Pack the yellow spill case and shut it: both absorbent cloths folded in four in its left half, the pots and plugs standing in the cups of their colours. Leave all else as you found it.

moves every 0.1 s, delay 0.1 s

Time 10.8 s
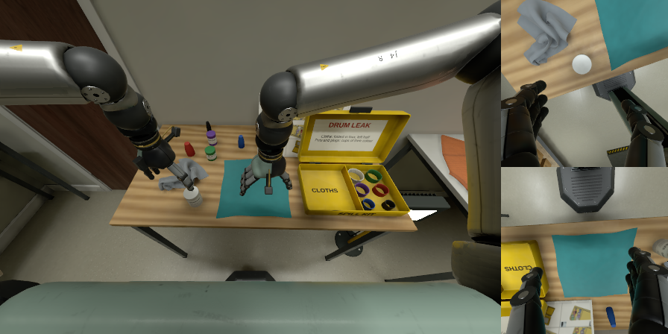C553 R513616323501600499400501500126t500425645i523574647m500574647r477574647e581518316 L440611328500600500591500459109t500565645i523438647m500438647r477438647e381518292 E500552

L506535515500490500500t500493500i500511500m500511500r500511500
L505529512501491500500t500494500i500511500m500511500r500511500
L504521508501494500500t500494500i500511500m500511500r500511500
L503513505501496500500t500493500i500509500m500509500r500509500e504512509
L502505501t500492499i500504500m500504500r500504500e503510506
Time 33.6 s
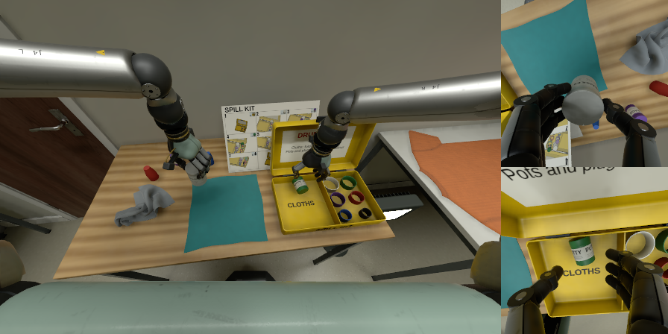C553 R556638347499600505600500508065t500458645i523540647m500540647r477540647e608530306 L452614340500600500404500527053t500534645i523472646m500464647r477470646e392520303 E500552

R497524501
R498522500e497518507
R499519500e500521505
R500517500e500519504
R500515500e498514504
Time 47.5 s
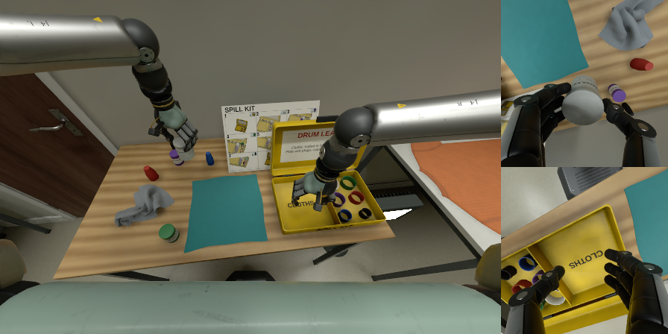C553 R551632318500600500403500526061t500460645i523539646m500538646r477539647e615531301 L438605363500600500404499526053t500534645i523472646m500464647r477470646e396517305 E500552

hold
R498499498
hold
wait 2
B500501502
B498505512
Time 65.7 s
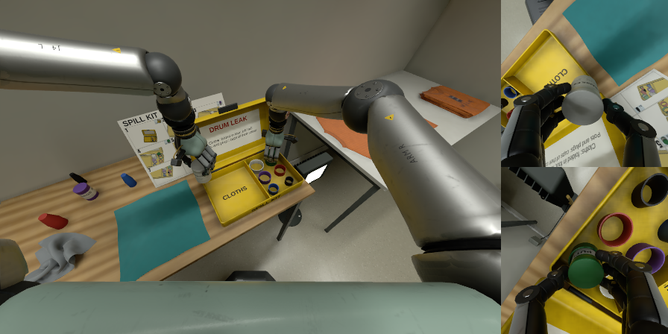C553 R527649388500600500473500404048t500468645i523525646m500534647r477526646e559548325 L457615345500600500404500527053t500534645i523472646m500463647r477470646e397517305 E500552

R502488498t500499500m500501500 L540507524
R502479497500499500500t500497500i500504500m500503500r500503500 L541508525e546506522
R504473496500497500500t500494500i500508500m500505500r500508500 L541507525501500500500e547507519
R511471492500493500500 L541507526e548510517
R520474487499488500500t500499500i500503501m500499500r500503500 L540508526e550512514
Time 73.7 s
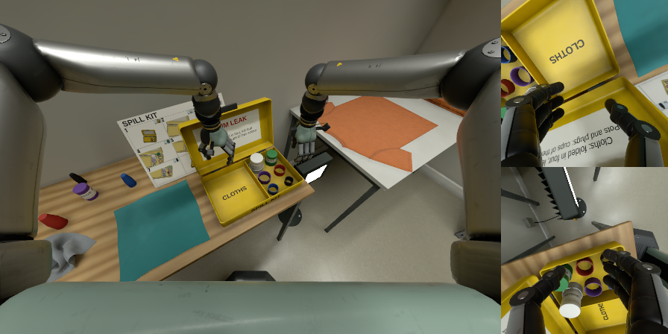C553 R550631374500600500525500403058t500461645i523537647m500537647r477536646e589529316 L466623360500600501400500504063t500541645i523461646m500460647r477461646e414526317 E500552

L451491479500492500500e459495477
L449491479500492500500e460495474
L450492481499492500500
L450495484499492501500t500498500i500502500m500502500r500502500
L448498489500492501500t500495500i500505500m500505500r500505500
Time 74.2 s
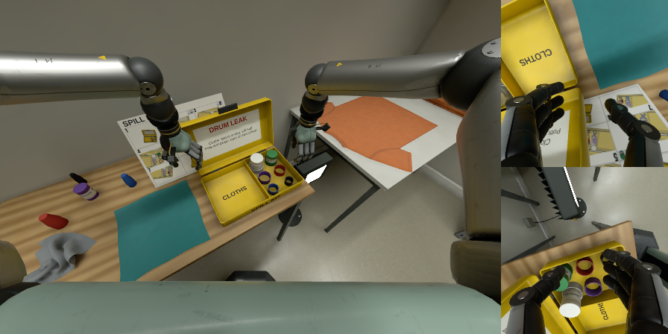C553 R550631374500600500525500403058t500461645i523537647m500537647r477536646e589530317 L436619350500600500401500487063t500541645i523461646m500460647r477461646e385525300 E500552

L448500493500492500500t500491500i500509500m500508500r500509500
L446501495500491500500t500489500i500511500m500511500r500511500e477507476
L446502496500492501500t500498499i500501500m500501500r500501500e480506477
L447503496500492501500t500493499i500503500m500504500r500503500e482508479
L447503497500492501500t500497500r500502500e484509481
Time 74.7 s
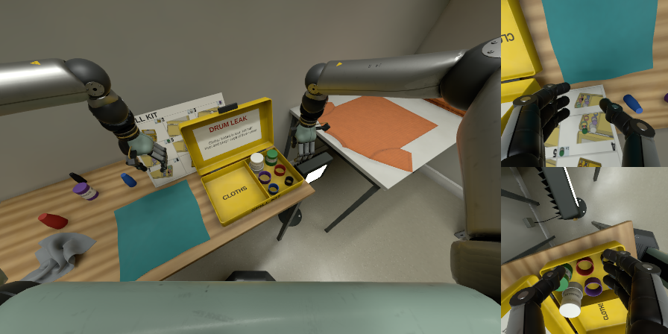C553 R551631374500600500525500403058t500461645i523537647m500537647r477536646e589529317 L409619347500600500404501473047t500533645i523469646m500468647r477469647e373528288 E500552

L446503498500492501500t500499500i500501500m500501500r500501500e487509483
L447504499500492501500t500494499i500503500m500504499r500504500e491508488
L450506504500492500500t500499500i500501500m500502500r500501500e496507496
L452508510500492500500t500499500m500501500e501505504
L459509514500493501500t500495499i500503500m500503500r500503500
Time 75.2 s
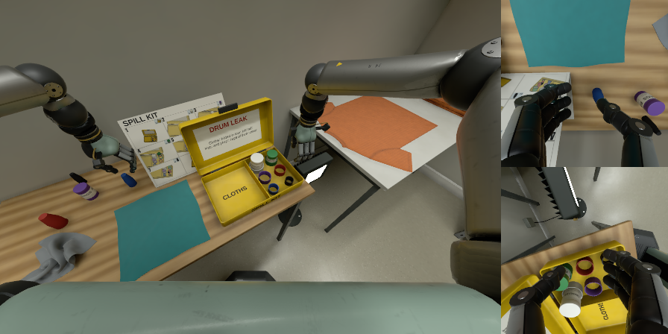C553 R551630374500600500525500403058t500461645i523537647m500537647r477536646e589529317 L378623350501600500410501457039t500528645i523472646m500472647r477472646e366534279 E500552

L467509515500494501500t500500501i500501500m500501500r500501500
L478507513501495501500t500498500m500501500r500501500
L487504507t500502500i500501500
L494501503501499501500t500501500
L499499500
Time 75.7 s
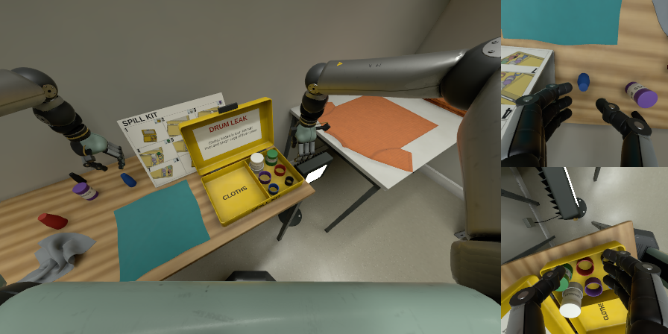C553 R551630374500600500525500403058t500461645i523537647m500537647r477536646e589529316 L366627355501600500413501451036t500527645i523473646m500473647r477474646e368535283 E500552

hold
hold
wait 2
L502498499
L504498499
hold
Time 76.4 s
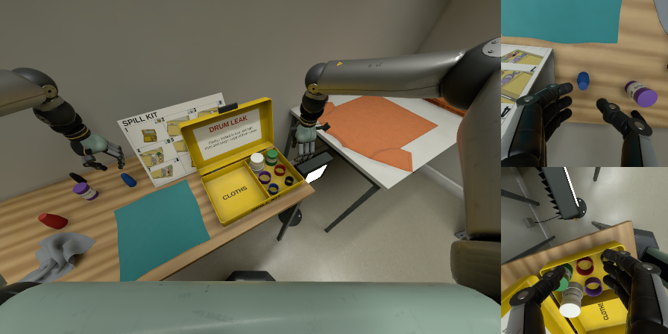C553 R551630374500600500525500403058t500461645i523537647m500537647r477536646e589529317 L366627355500600500413500451037t500527645i523474646m500473647r477474646e368535284 E500552

hold
hold
L501504499
L502510499
L503518499499500500500
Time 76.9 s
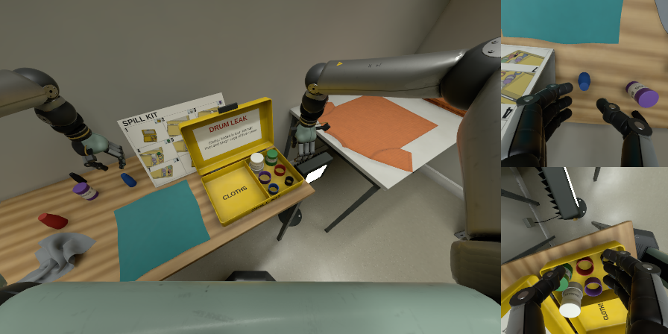C553 R551630374500600500525500403058t500461645i523537647m500537647r477536646e589529317 L366629356500600500413500451037t500527645i523474646m500473647r477474646e368536284 E500552

L503523500
L502525500
L502523499
L501521498
L501518498e502515506
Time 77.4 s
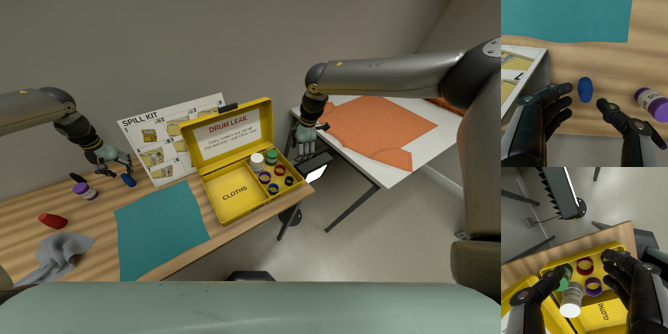C553 R551630374500600500525500403058t500461645i523537647m500537647r477536646e589529316 L367640356500600499413500451037t500527645i523474646m500473647r477474646e369541287 E500552

L501513499e500514503
L501508499e501509503
L501503499e502504504
Le502503503
hold
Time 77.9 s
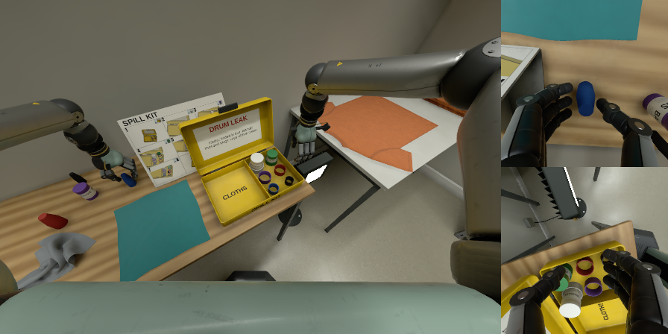C553 R551631374500600500525500403058t500461645i523537647m500537647r477536646e589530316 L367648356500600499413500451037t500527645i523474646m500473647r477474646e369547288 E500552

Lt500499500i500501500m500502500r500501500
Lt500495500i500504500m500505500r500505500
Lt500492500i500508500m500508500r500508500
Lt500490500i500510500m500510500r500510500
Lt500497500i500501500m500502500r500501500
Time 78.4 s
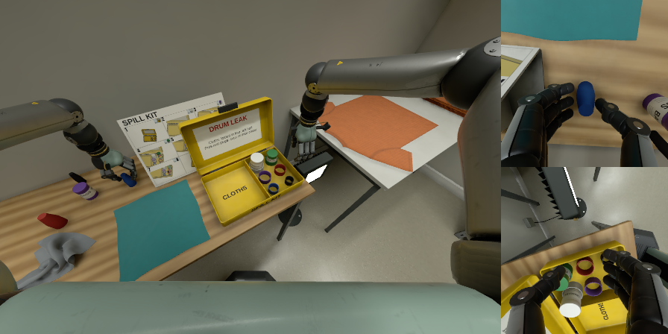C553 R551630374500600500525500403058t500461645i523537647m500537647r477536646e589529316 L367647356500600500413500451029t500524645i523477646m500477647r477477646e369546287 E500552

Lt500495498i500501499m500502499r500501499
Lt500493497i500500499m500504498r500501499
hold
Lt500493498i500503499m500507498r500503499
Lt500494499i500503500
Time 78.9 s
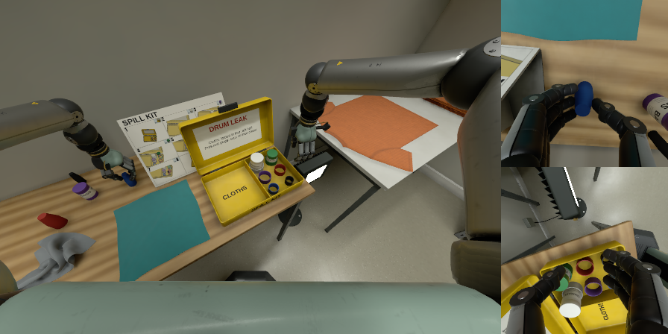C553 R551630374500600500525500403058t500461645i523537647m500537647r477536646e589529316 L367647356500600499413500451023t500519644i523481645m500478647r477482646e369546287 E500552

Li500502500m500508498r500502500
L501498499
L501493499i500501500m500509498r500501500
L502487499t500494498r500501500
L504478497
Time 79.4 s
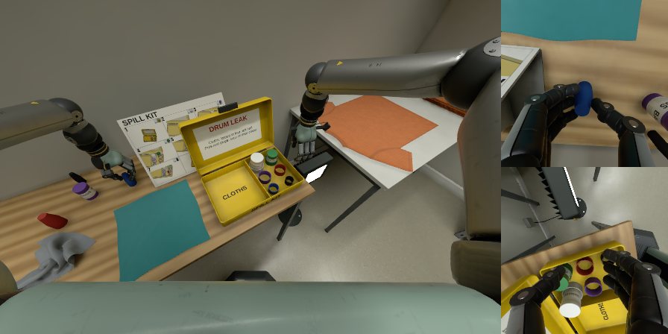C553 R551630374500600500525500403058t500461645i523537647m500537647r477536646e589529316 L367646356500600499413500451023t500519644i523484645m500478647r477484645e369545287 E500552

L508473494500502500500
L517471489500505500500
L526474485500507500500
L536481483500509500500
L546487484500511500500e500494499
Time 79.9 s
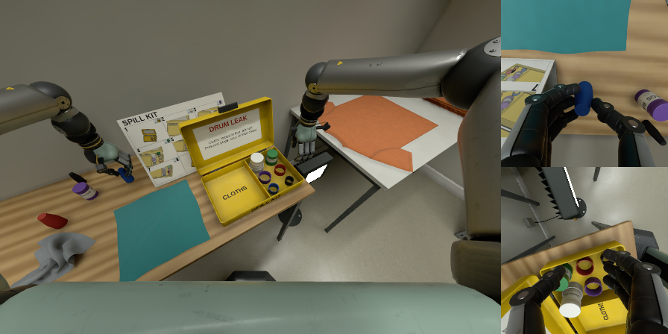C553 R551630374500600500525500403058t500461645i523537647m500537647r477536646e589529316 L376632351500600500409500458023t500519644i523485645m500478647r477485645e365541280 E500552

L552491490500513500500e506492509
L556492494499513500500e511492517
L557493497499513500500e515492522
L557493499500513499500e518490524
L556493499500513499500e521485525
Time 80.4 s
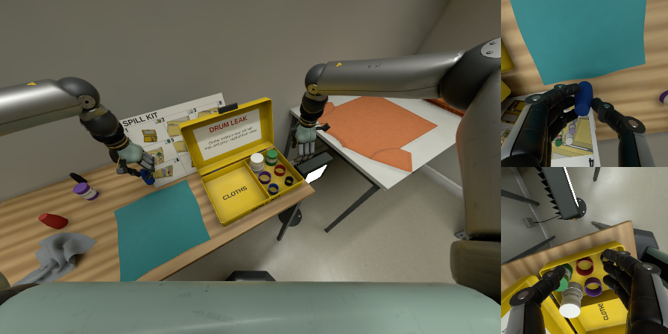C553 R551631374500600500525500403058t500461645i523537647m500537647r477536646e589530317 L401629347499600500402499478023t500519644i523485645m500478647r477485645e369538285 E500552

L555493498500513499500e525485527
L555493498500513500500e526488527
L556493499500512500500e529490528
L556493499500512499500e531491527
L555493500500513499500e533492526
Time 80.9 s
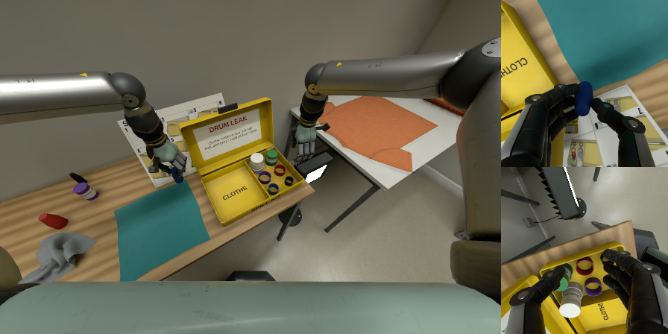C553 R550631374500600500525500403058t500461645i523537647m500537647r477536646e589529317 L435626347499600500400499505023t500519644i523485645m500478647r477485645e385529302 E500552

L556493499500513500500i500501500m500510497r500501500e538493527
L556493499500513500500e539494525
L556495499500513499500e541496523
L555497499500513499500e543497521
L555500499501513500500
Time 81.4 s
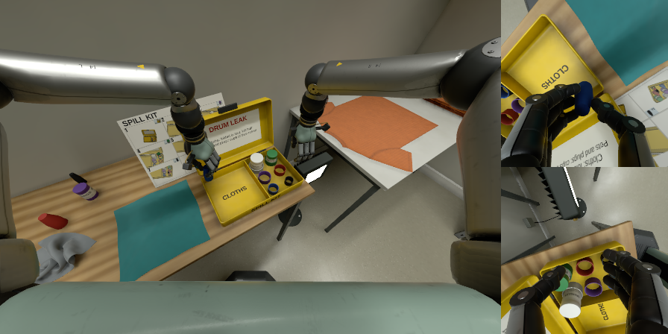C553 R550631374500600500525500403058t500461645i523537647m500537647r477536646e589529316 L462623347500600500404500527023t500519644i523485645m500478647r477486645e402526312 E500552

L555502500501513500500
L555503499500513500500
L556503499500513499500
L555504500501513499500e552503508
L553504500501513500500e553501504
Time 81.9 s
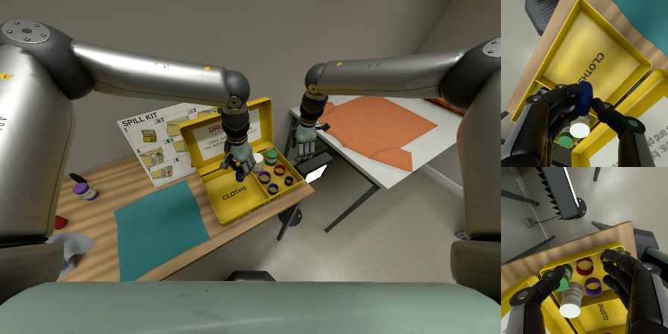C553 R550631374500600500525500403058t500461645i523537647m500537647r477536646e589529316 L496625347500600500415500552023t500519644i523485645m500478647r477486645e434527322 E500552

L553505499500512500500
L549507499500511499500
L540511499501510499500
L529516499501507500500
L516519499500504499500
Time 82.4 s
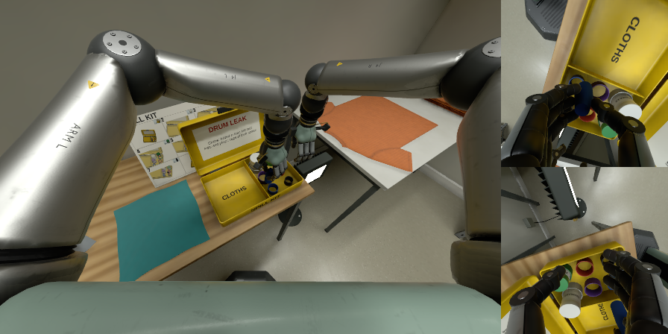C553 R550631374500600500525500403058t500461645i523537647m500537647r477536646e588529316 L521630347499600500428499569023t500519644i523485645m500478647r477486645e458532321 E500552

L507520499500502499500
L500516499
L499510499
hold
hold
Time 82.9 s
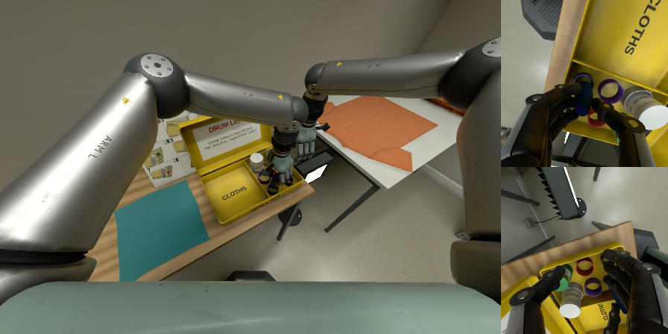C553 R550631374500600500525500403058t500461645i523537647m500537647r477536646e588529316 L525638347500600500429500571023t500519644i523485645m500478647r477486645e461537322 E500552

L499499498
hold
hold
hold
L498499499
L497499499
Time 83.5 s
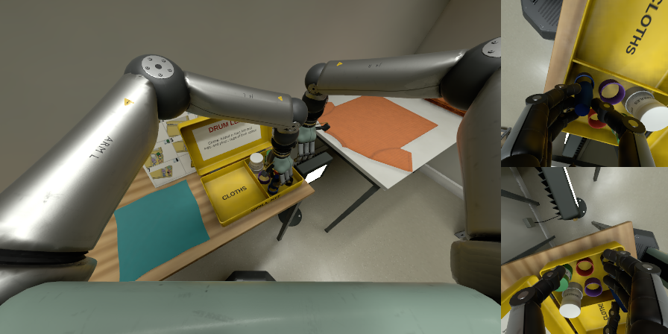C553 R550631374500600500525500403058t500461645i523537647m500537647r477536646e588529316 L525638347500600500429500571023t500519644i523485645m500478647r477486645e461537322 E500552

L497499499
hold
hold
L498499499
L497500497
L497501495
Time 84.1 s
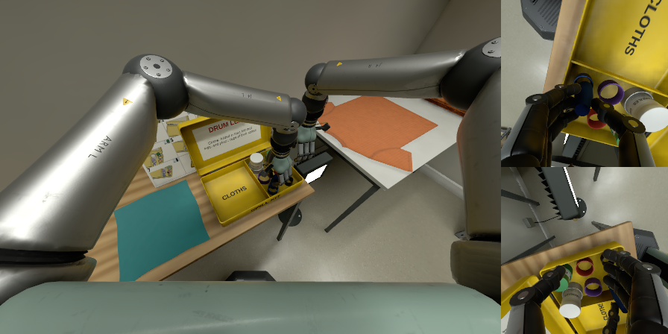C553 R550631374500600500525500403058t500461645i523537647m500537647r477536646e588529316 L524639347500600500429500571023t500519644i523485645m500478647r477486645e460537322 E500552

L497502495
L497503496m500511497
L498503498
L499504499
L499504499
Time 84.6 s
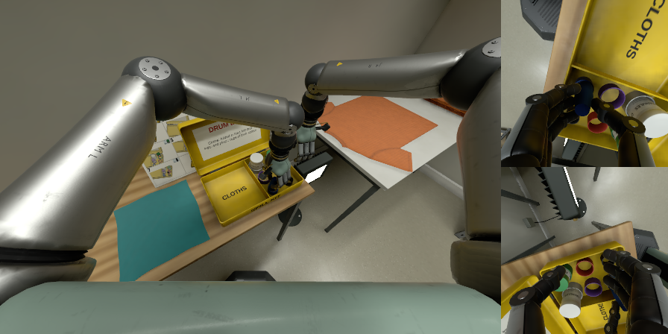C553 R550631374500600500525500403058t500461645i523537647m500537647r477536646e588529316 L523641346500600500429500571022t500519644i523485645m500479647r477486645e459538323 E500552

L499505498
L498506498
L498505499
L499504499
L499504499
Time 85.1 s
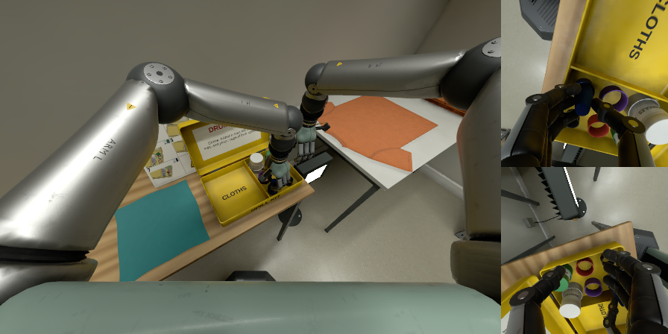C553 R550631374500600500525500403058t500461645i523537647m500537647r477536646e588529316 L523644346500600500429500571022t500519644i523485645m500479647r477486645e459540323 E500552

L499505499
L499505499
L499504499
L499504499
L499505498
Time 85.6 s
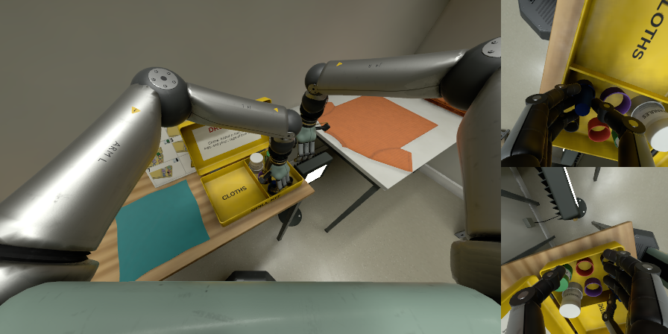C553 R550631374500600500525500403058t500461645i523537647m500537647r477536646e588529316 L523647346500600500429500571022t500519644i523485645m500479647r477486645e460542323 E500552

L499498498
hold
L499499499
hold
hold
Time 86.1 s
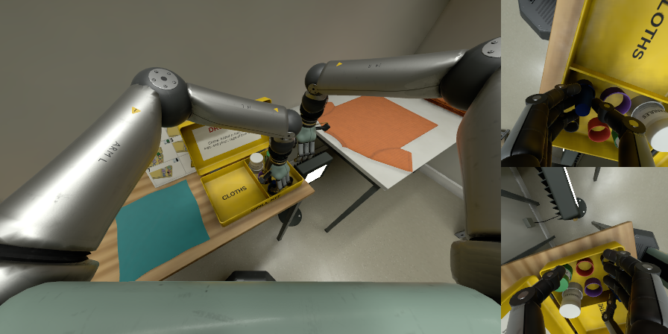C553 R550631374500600500525500403058t500461645i523537647m500537647r477536646e588529316 L523646346500600500429500571022t500519644i523485645m500479647r477486645e460542323 E500552

hold
Lt500496499m500507498
Lt500499500m500502500
Lt500501500m500499500
Li500499500r500499500
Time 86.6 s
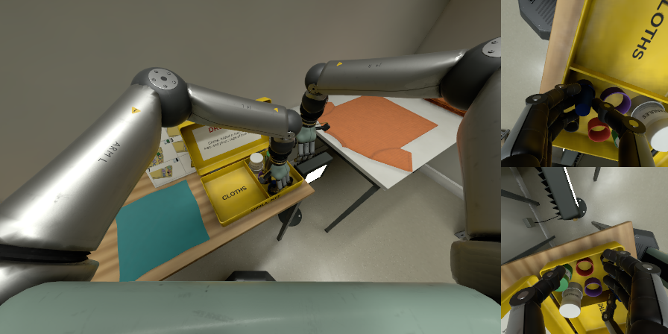C553 R550631374500600500525500403058t500461645i523537647m500537647r477536646e588529316 L523646346500600500429500571025t500520645i523485645m500477647r477486645e460542323 E500552

Lt500501500i500498500m500499500r500498500
L499499498t500501500
Lt500504499i500496500m500496499r500496500
hold
Lt500503500i500497500m500498500r500497500
Li500497500m500501500r500496500
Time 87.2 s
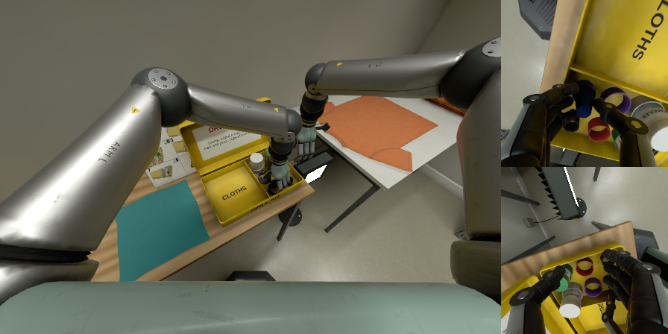C553 R550631374500600500525500403058t500461645i523537647m500537647r477536646e588529316 L523646346500600500429500571032t500523644i523482645m500474647r477482645e460542323 E500552

R499498497 Li500497501m500502500r500496501
R499495493500499500500 Li500497501m500502500
R499490488500497500500 L499497499t500501500i500497501r500497501
R499483480500496500500 L499493499m500501500
R500477472501494500500 L498487499
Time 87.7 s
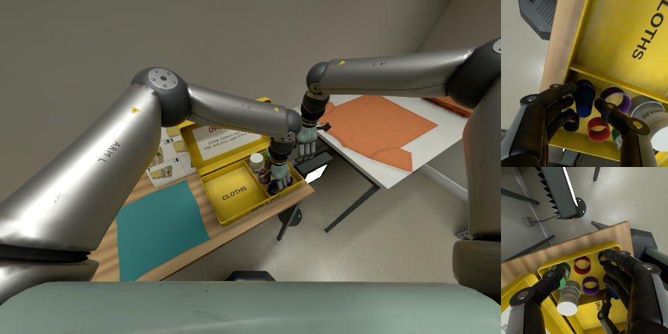C553 R550628370500600500528500404058t500461645i523537647m500537647r477536646e592526314 L524646346500600500429500571031t500525645i523478646m500476647r477478646e460541323 E500552

R500473466501493499500 L496479498
R499470462500492499500 L493473498500498500500
R499469461499491500500 L484473498500495500500
R499471462499492500500 L474478497500493500500
R498474467499493500500e512484483 L463486496500490500500
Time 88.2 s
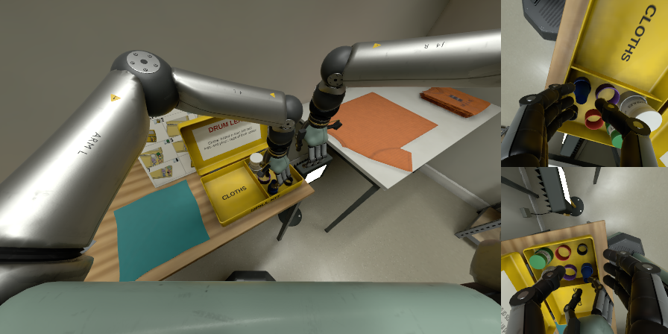C553 R550613352500600501542501409058t500461645i523537647m500537647r477536646e603517303 L518634346500600500426500567031t500525645i523477646m500476647r477477646e451534323 E500552

R499478473500494500500 L454493496500486500500
R499484480500495499500 L449497496500484500500e453496499
R499491487 L449499495500485500500
R499496494499499500500 L448499495499485500500
L448499496499484500500
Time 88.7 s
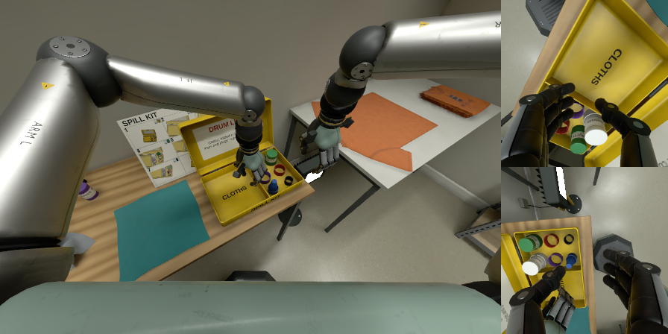C553 R550604341500600501549500413058t500461645i523537647m500537647r477536646e607512298 L493631344500600501411500546031t500525645i523477646m500476647r477477646e425532322 E500552

L449499496500484500500
L448499495500484501500
L448498495500484501500e458499483
L450498495500485500500e461499481
L456499495500487500500e464501481
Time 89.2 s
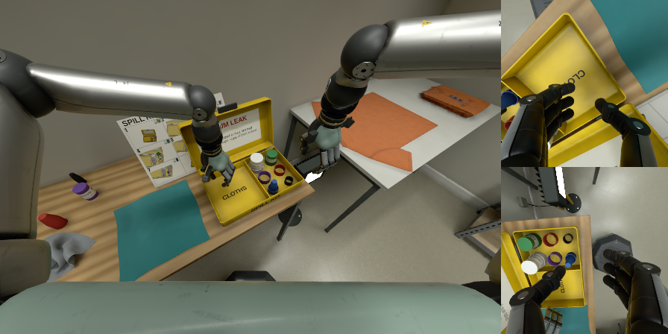C553 R550604341500600500549500413058t500461645i523537647m500537647r477536646e607512298 L465631342500600501401500516031t500525645i523477646m500476647r477477646e400533313 E500552

L464500496499489500500
L475499498499492501500
L485499498500495501500e494495494
hold
L499499499
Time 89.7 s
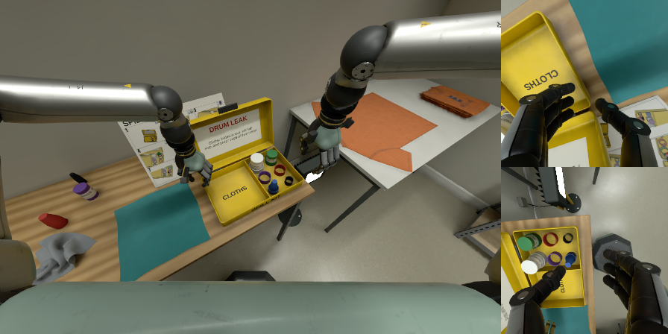C553 R550604341500600500549500413058t500461645i523537647m500537647r477536646e608512298 L451631341500600500400500501031t500525645i523477646m500476647r477477646e391532308 E500552

hold
hold
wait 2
R501499499 L501499499
L502499499
hold
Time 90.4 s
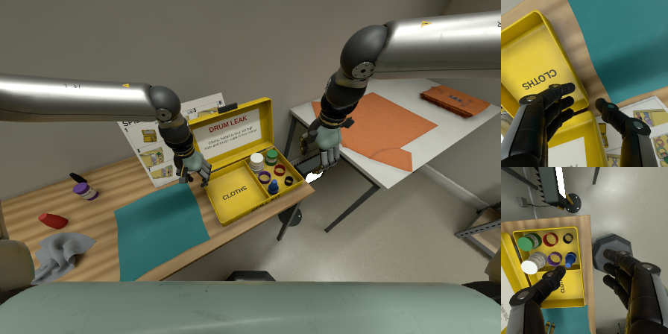C553 R550604341500600500549500413058t500461645i523537647m500537647r477536646e608512298 L450631341500600500400500501031t500525645i523477646m500476647r477477646e391532308 E500552

hold
hold
B500501501
B501507506
B501517514
B502528523
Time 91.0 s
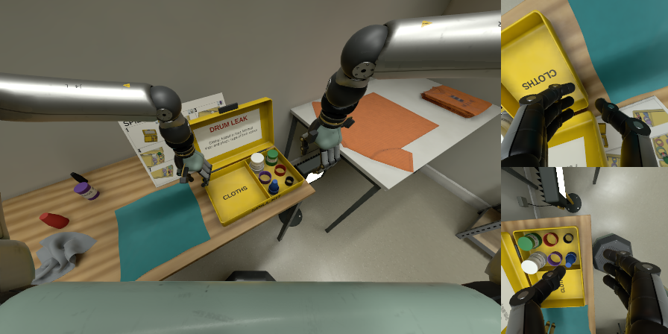C553 R550604341500600500549500413058t500461645i523537647m500537647r477536646e607512298 L450630341499600500400499501031t500525645i523477646m500476647r477477646e390532308 E500552

B502538532
B502547540
B502554546
B502559550
B502563554
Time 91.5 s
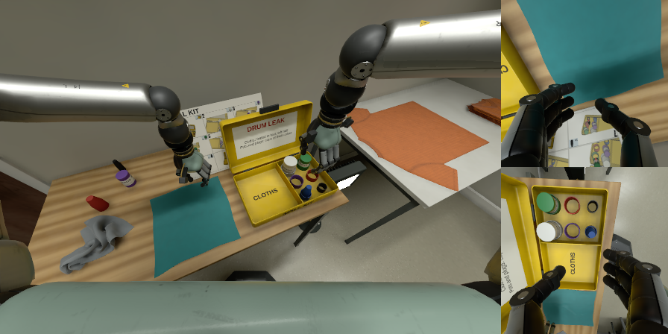C553 R550604341500600500549500413058t500461645i523537647m500537647r477536646e602512300 L450631341500600500400500501031t500525645i523477646m500476647r477477646e386532305 E500552

B502566557
B502566557
B501564555
B501562553
R502499497 B502558550
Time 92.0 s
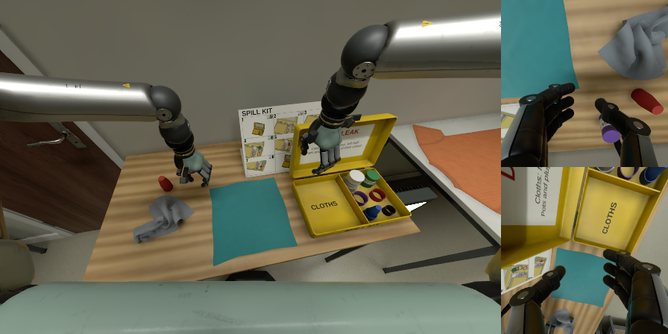C553 R551604340500600500549500413058t500461645i523537647m500537647r477536646e604512299 L451631341500600500400500501031t500525645i523477646m500476647r477477646e387532305 E500552

B502551545
B502544539
B502536530
B502526522
B501514513
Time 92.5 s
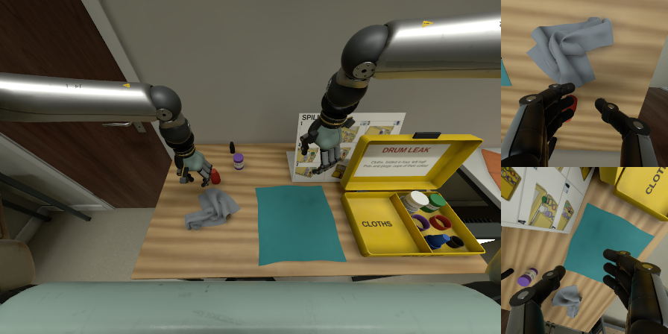C553 R551604340501600500549500413058t500461645i523537647m500537647r477536646e608512298 L451631341500600500400500501031t500525645i523477646m500476647r477477646e391532307 E500552

hold
hold
hold
hold
hold
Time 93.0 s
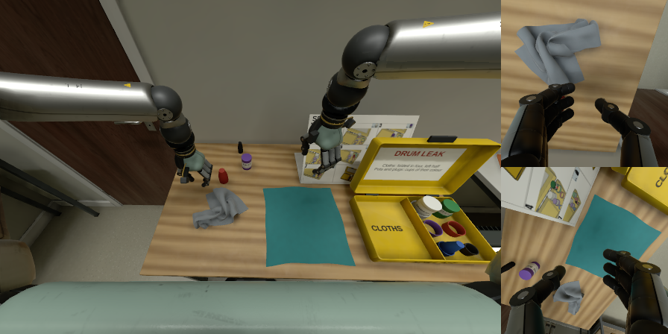C553 R551604341500600500549500413058t500461645i523537647m500537647r477536646e607512298 L451630341499600500400499501031t500525645i523477646m500476647r477477646e390532308 E500552

hold
hold
hold
hold
R496501502
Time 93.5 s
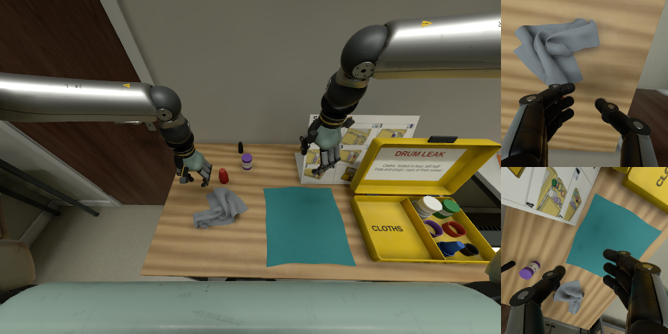C553 R551604341500600500549500413058t500461645i523537647m500537647r477536646e608512298 L451631341500600500400500501031t500525645i523477646m500476647r477477646e391532308 E500552

R489504507
R479508513
R471511519
R465513524
R461515527
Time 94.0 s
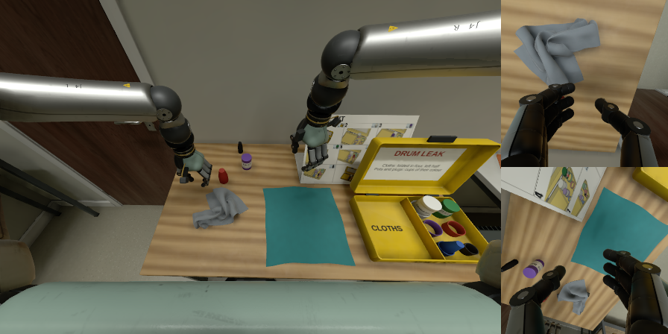C553 R541609348500600500549500413058t500461645i523537647m500537647r477536646e595515308 L451631341500600500400500501031t500525645i523477646m500476647r477477646e391532308 E500552

R458516528
R458517529
R459517528
R459517528500500501500e447516516
R459516528
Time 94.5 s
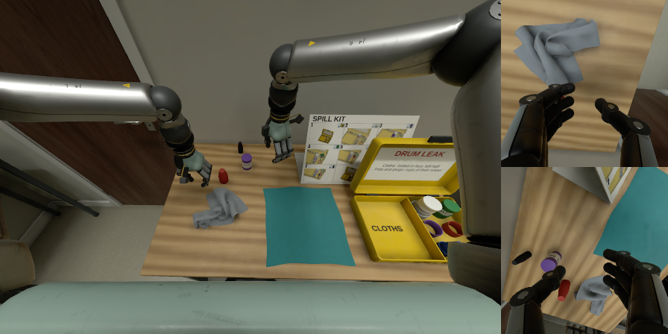C553 R518618364500600500549499413058t500461645i523537647m500537647r477536646e569522319 L451631341500600500400500501031t500525645i523477646m500476647r477477646e391532307 E500552

R460516528
R465514524501501500500
R471512520
R480508514
R488505509
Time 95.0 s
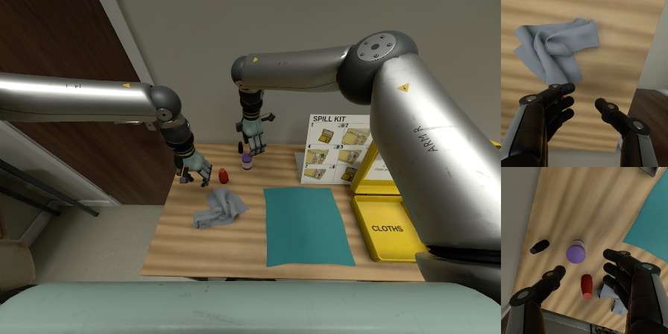C553 R499626379500600499549499413058t500461645i523537647m500537647r477536646e543533321 L451631341500600500400500501031t500525645i523477646m500476647r477477646e392532307 E500552

R495501504
hold
hold
hold
hold
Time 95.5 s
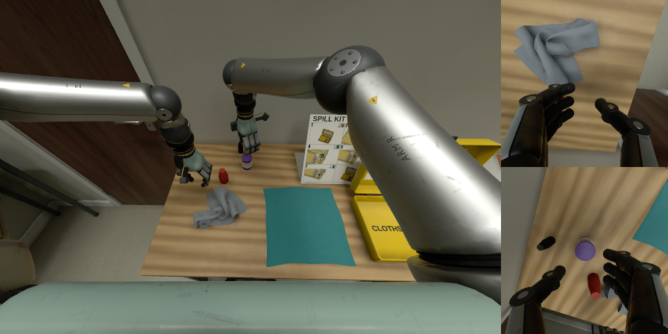C553 R496627381500600500549500413058t500461645i523537647m500537647r477536646e540534321 L451630341500600500400500501031t500525645i523477646m500476647r477477646e391532307 E500552

hold
R502499498
R503499498
hold
hold
hold
